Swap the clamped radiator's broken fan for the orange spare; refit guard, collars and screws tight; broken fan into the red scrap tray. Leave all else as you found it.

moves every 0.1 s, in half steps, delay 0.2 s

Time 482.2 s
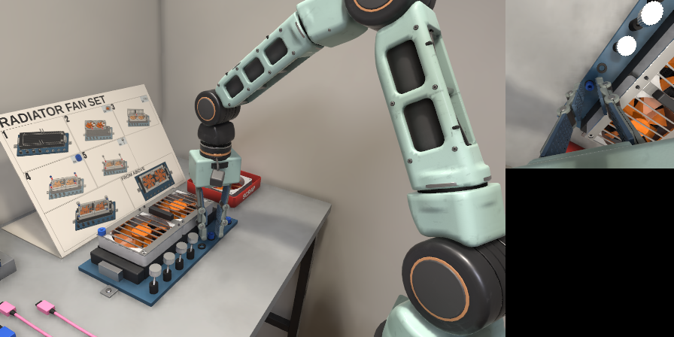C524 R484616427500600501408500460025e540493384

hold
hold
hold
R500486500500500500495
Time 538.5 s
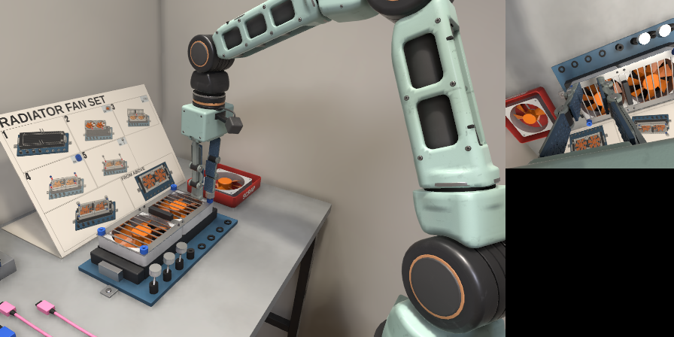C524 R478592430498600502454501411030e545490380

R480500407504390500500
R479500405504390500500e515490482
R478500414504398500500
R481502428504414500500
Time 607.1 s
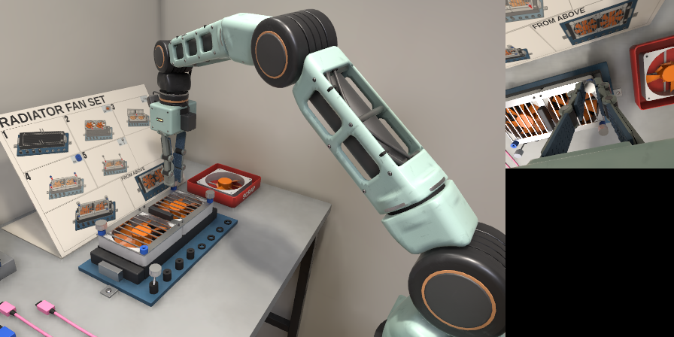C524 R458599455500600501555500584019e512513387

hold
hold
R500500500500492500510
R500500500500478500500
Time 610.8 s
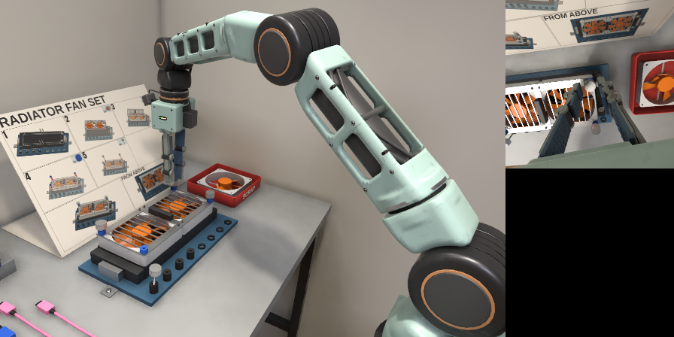C524 R458597455499600501522500598030e513512388

R502490499500390500500
R501490497500390500500
R500490494500390500500
R500490489500394500500
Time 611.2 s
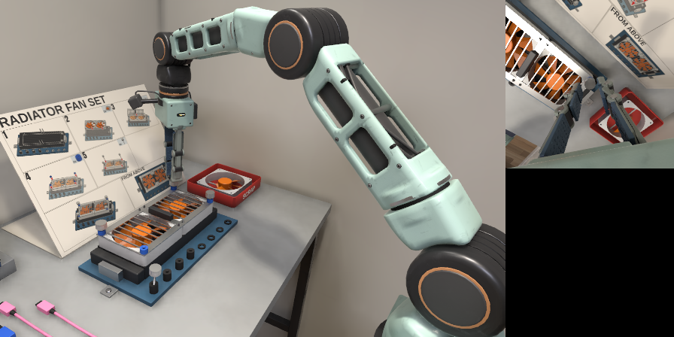C524 R458595455499600501442499581030e517511390

R501492487500404500500
R502494476500416500500e523484500
R503498458500428500500
R507498440503424501500
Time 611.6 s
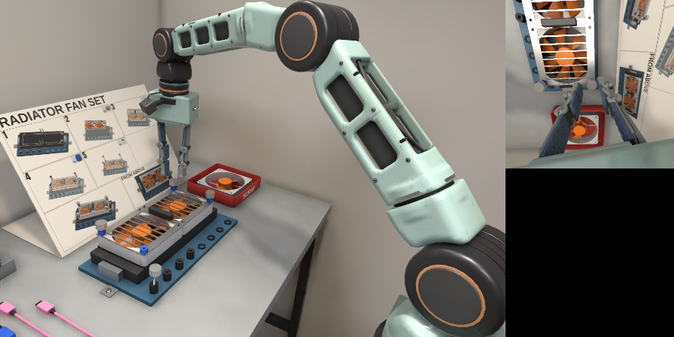C524 R458592453499600501401499516030e521509391

R507498416503406501500
R509498405503396501500
R510500402503392501500
R510500402502392499500
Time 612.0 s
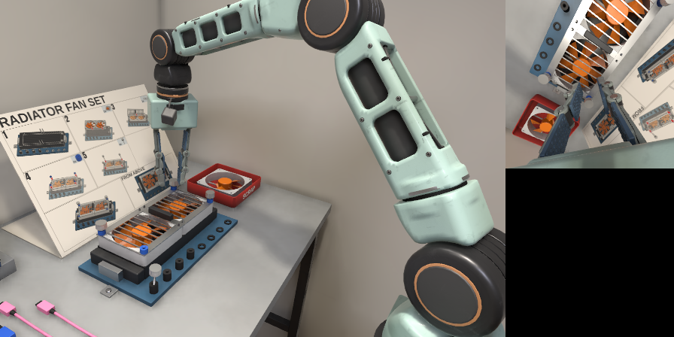C524 R459592440498600502411499454030e528500386

R510500400504390499500
R510500400504390500500
R510498402504390500500
R510500400506390498500e533478473
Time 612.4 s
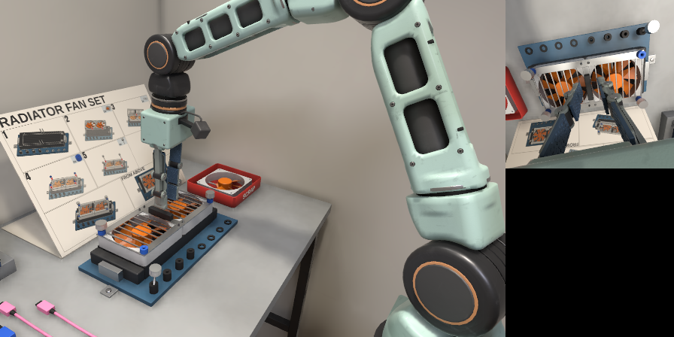C524 R461592418496600503475502403030e536491377

R510500400506390498500
R509500411506400498500
R508502424504416499500
R503510445502438499500
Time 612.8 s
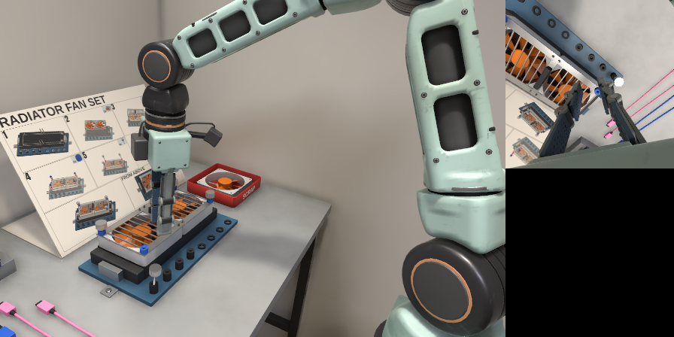C524 R463592396494600504555507417030e544486370

R501522470502464499500
R499534485500482500500
R498540494
R498532501
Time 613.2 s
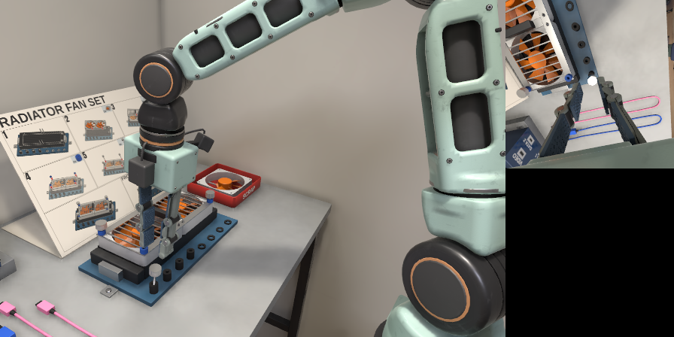C524 R464595383493600505588509453030e546484366

R498516501
hold
hold
hold
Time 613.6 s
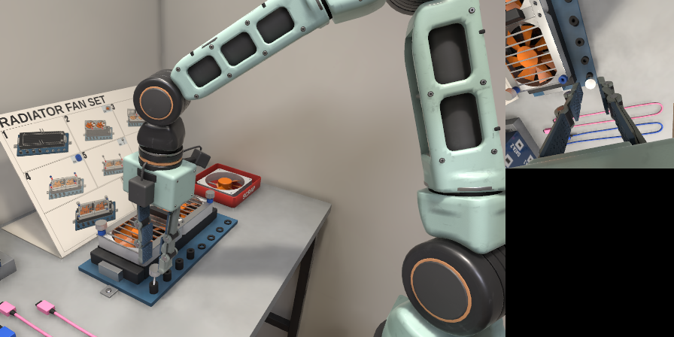C524 R464601383493600504589508455030e543486369

R502508499
R502516499503500501500
R502520499503500503500
R499518498503500503500
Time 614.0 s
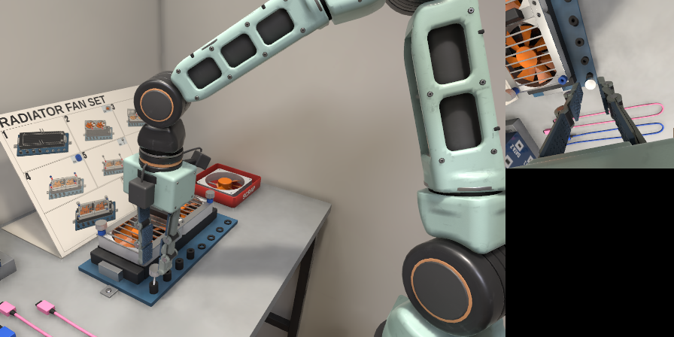C524 R464603383492600504589509455030e543486369

R500510500
R500502500501500502500
hold
R500500500
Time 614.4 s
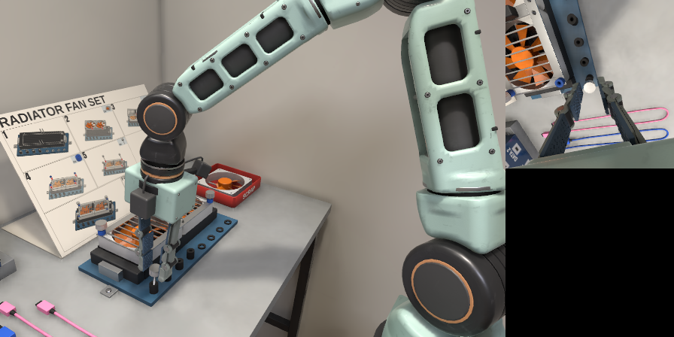C524 R464606383491599506589511456030e542486369

hold
hold
R500500500500500500482
hold
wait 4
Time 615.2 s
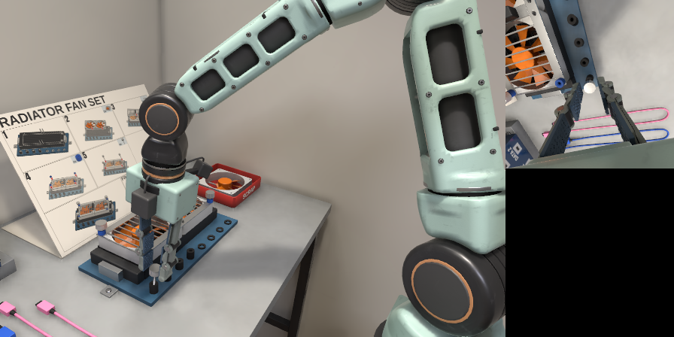C524 R464606383490599506589511455030e542486369

hold
hold
R500500500500500500492
hold
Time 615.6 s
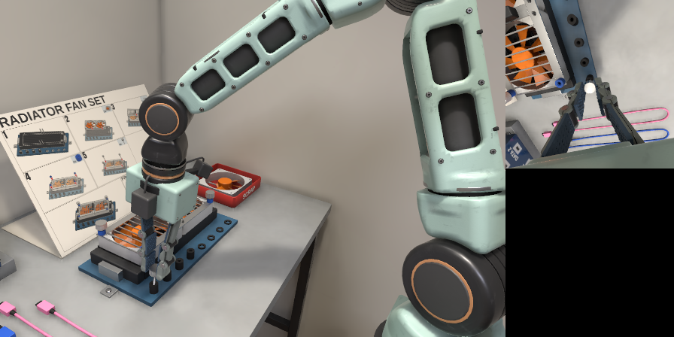C524 R464606383490599506589511455019e542486369

R500490500
R502476499
R503456497499490496500
R503438497498472490500
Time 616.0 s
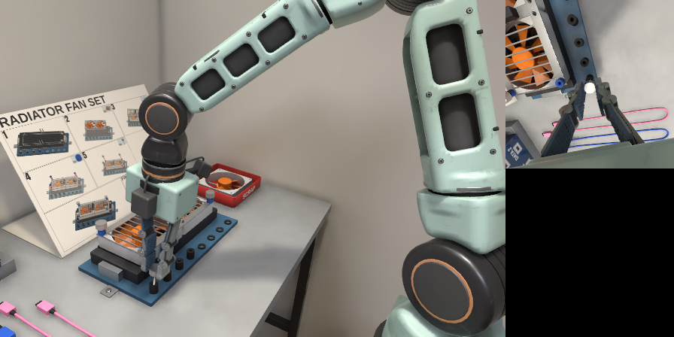C524 R464605383490599506589511455019e543486369

R504434499498462488500
R502438499496460489500
R499452503496454489500
R493472509497444493500
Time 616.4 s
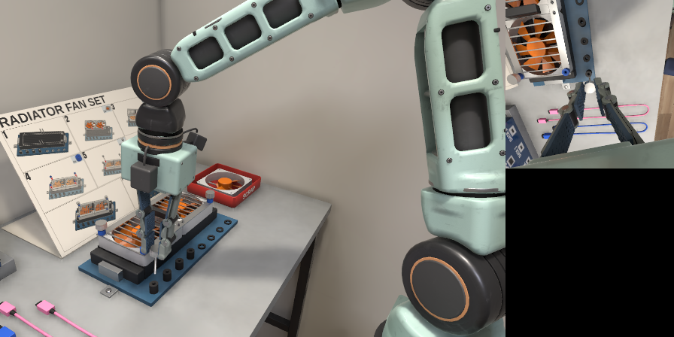C524 R465593382495600504596506471019e546484366

R487488518499426496500
R483496523499406498500
R479500525500398500500e491526557
R478502526500394500500
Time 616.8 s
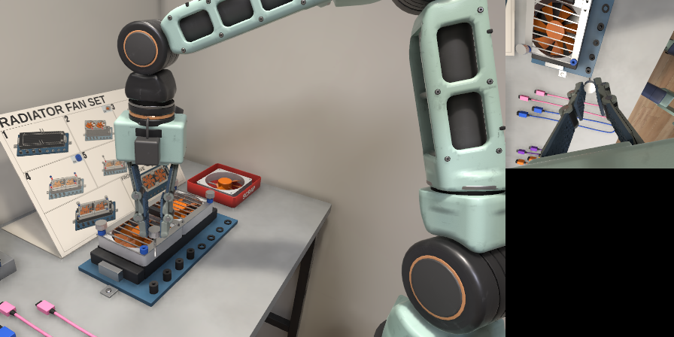C524 R463585384500600501599500516019e545486371

R478500527500394500500
R479502525500400500500
R484506519501420502500
R488512513501448502500
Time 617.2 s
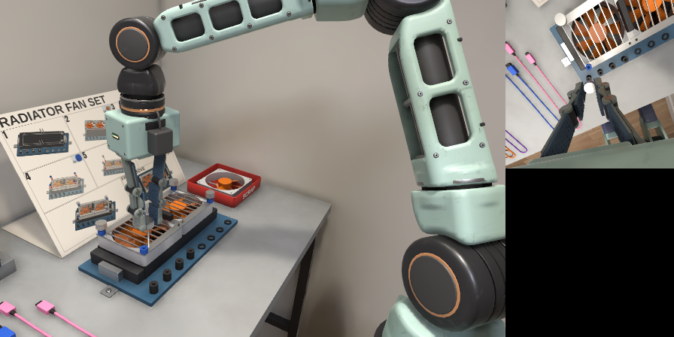C524 R459585390500600501558499582019e543492384

R494512507500474500500
R498508501500490500500
hold
hold
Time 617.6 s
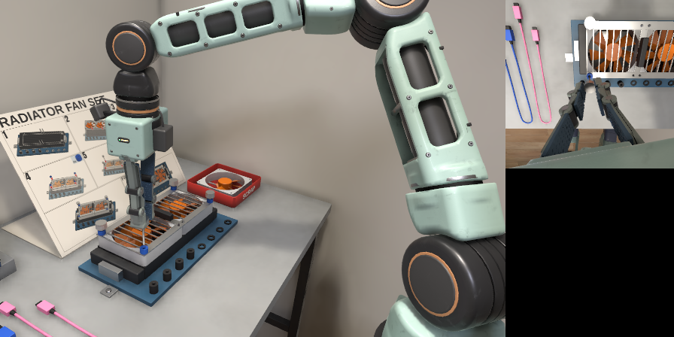C524 R456587393500600501519499598019e542497390

hold
R500506500
R500512500
R500516500
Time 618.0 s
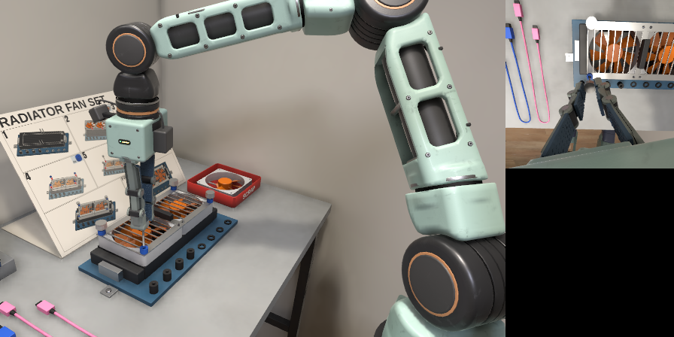C524 R456588393500600501517499598019e542497390

R500516500
R500516500
R500516500
hold
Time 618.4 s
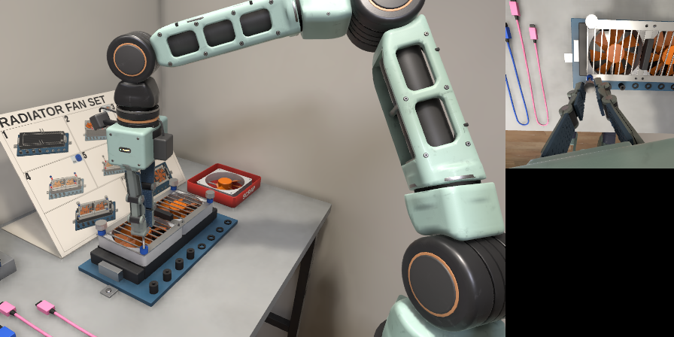C524 R456591393500600501517499598019e541498391

hold
R501500502
hold
hold
hold
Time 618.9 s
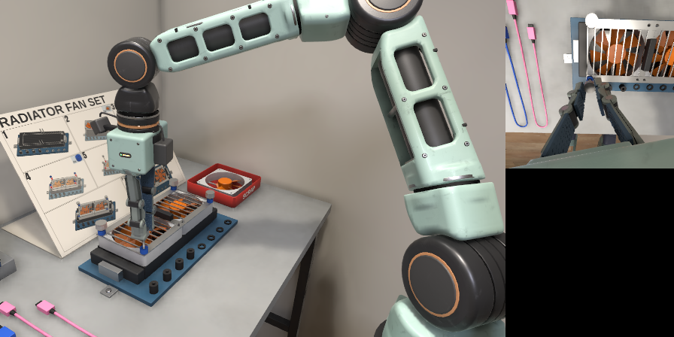C524 R456593393500600501517499598019e541498392

R500512500
R500524500500502500500
R500526500500508500500
R500520500500518500500
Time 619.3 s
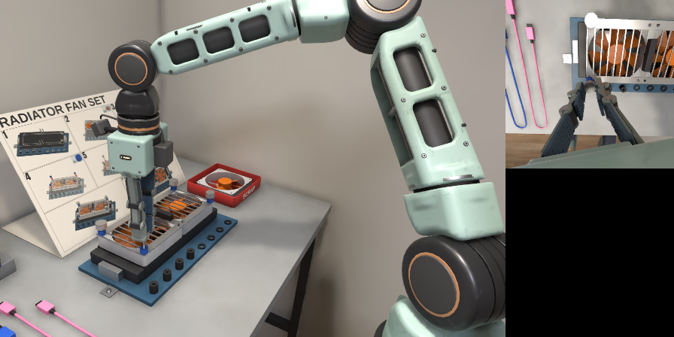C524 R456595393500600501518499598019e540499392

R500512500500538500500
R500504500500560500500
R500502500500584500500
R500502500500602500500
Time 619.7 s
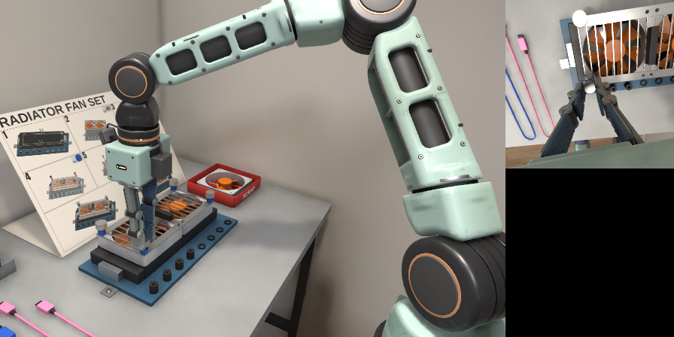C524 R456598393500600501539500592019e539499392

R500502500500610500500
R500502500500610500500
R500502500500610500500
R500502500500612500500
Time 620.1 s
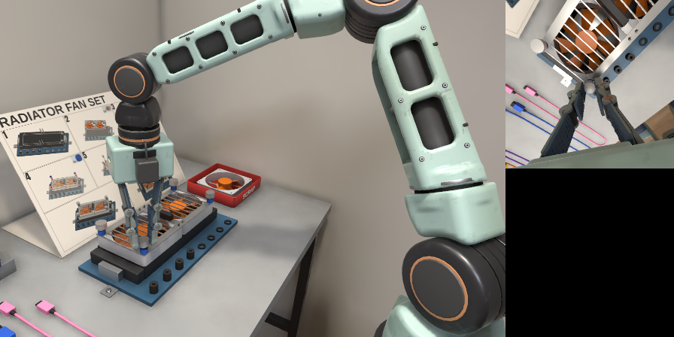C524 R456598393499600501592500539019e537495385

R500502500500612500500
R500502500500608500500
R500502500500610500500
R500502500500610500500e493494481
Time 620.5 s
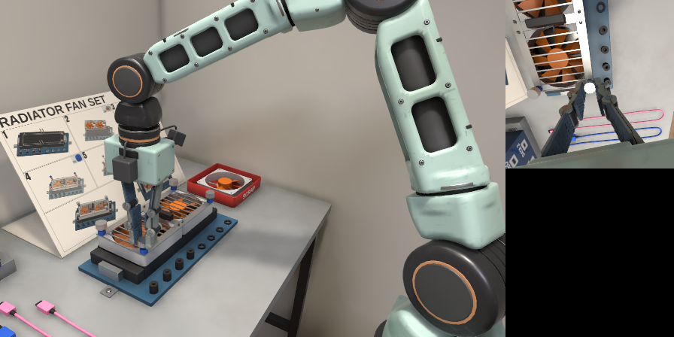C524 R456598393499600501590501457019e535492378

R500502500500610500500
R500502500500610500500
R500502500500612500500
R500502500500610500500
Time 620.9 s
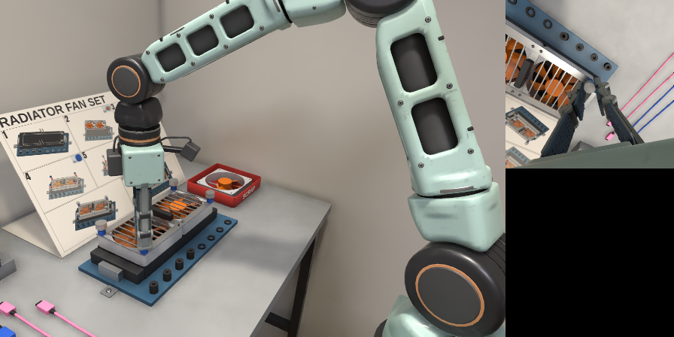C524 R456598393499600501528501404019e533491373

R500502500500612500500
R500502500500612500500
R500502500500610500500
R500502500498610501500
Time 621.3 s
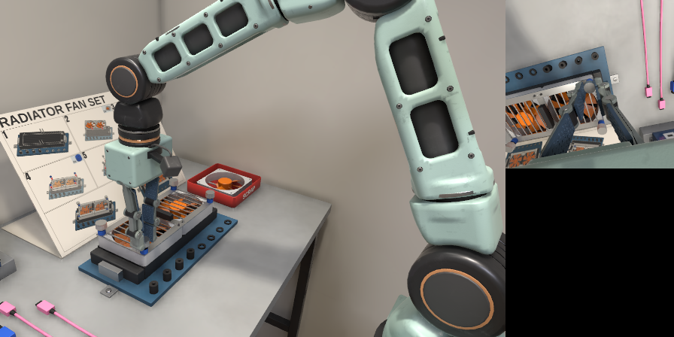C524 R456598393499600501446500416019e531489367

R500502500498610501500
R500502500500610500500
R500502500500610500500
R500502500500610500500
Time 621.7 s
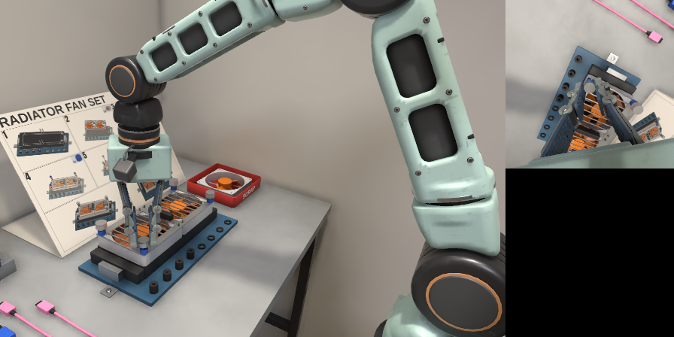C524 R456598393499600500401500483019e529489363

R500502500500610500500e496500489
R500502500500612500500
R500502500500612500500
R500502500500608500500
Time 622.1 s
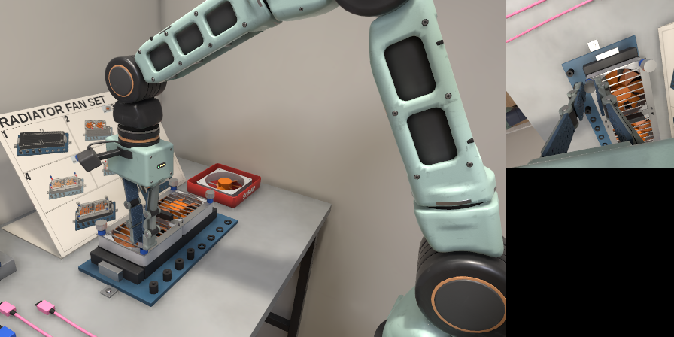C524 R456598393499600500422499563019e527489360

R500502500500608500500
R500502500500602500500
R500502500500586500500
R500502500500566500500
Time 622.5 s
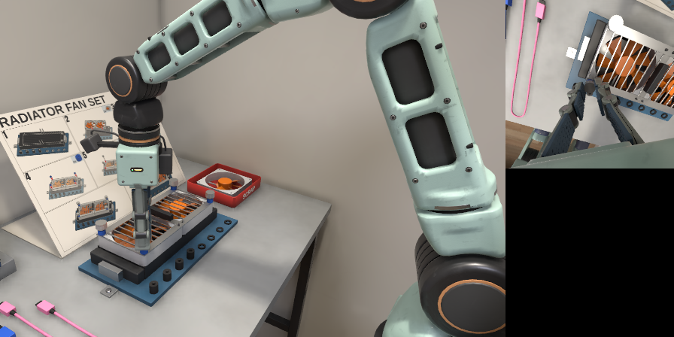C524 R456598393499600500494500600019e526489356

R500502500500538500500
hold
R500502500500502500500
hold
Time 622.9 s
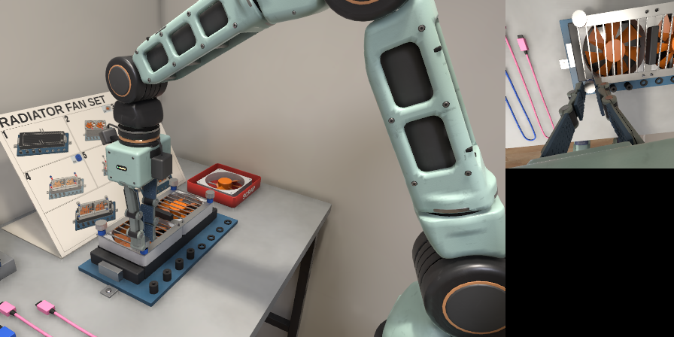C524 R456598393499600501534500594019e525489354

R500502500500498500510
R500502500500492500500
R500500500500478500500
R500498500500440500500
R500500500500406500500
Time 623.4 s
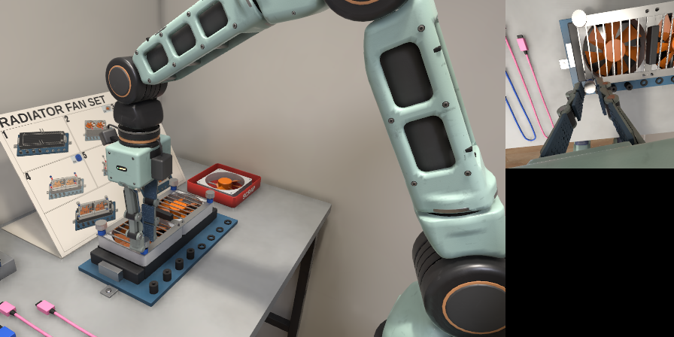C524 R456599393499600501532500595029e525489354

R500500500500392500500
R500500500500386500500
R500500500500388500500
R500500500500388500500
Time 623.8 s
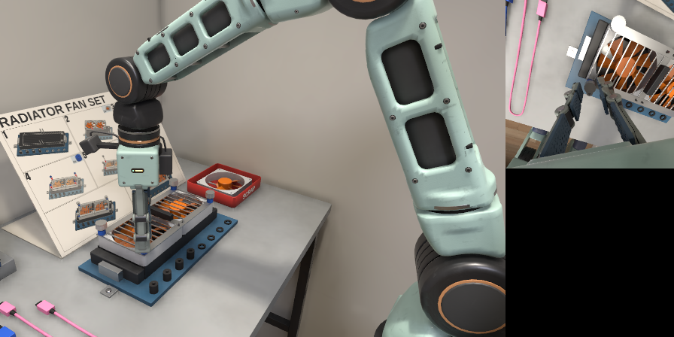C524 R456599393499600501471499596029e526489356

R500498500500388500500
R500498500500388500500
R500500500500388500500
R500502500500386500500e510502526
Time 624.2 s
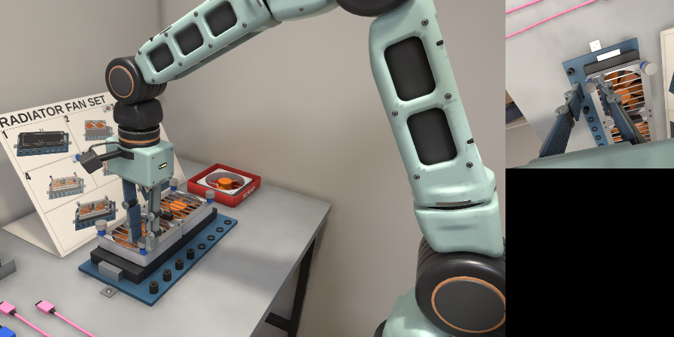C524 R456599393499600501408499540029e528489360

R500500500500388500500
R500500500500388500500
R500500500500388500500
R500500500500388500500
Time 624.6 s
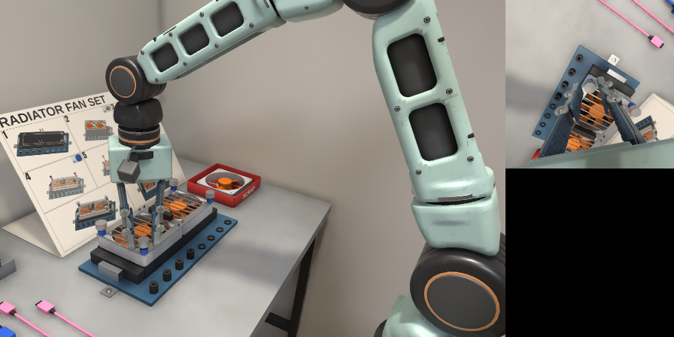C524 R456599393499600501410500457029e530489365

R500500500500388500500
R500500500500388500500
R500500500500386500500
R500500500502388499500
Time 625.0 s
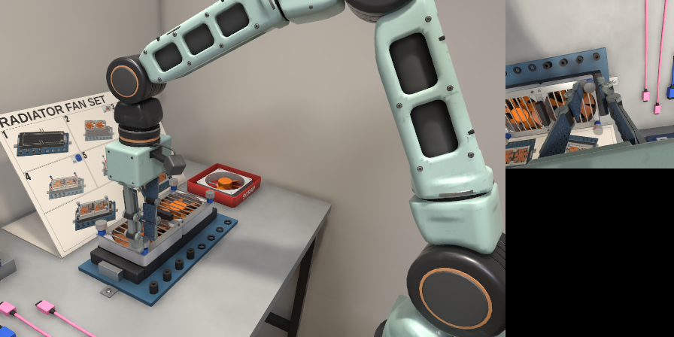C524 R456598393499600501473500404029e532490369

R500500500502388499500
R500502500500386500500
R500502500500386500500
R500500500500388500500e510512533
